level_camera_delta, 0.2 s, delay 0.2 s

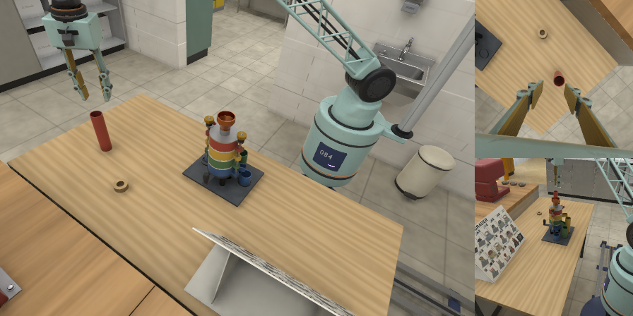R -420 523 791, 2 100 0, -100 2 -4, 60. Base. Camera 774, 8 70 71, 99 -11 0

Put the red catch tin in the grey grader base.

R485516499500499503500 B500500500
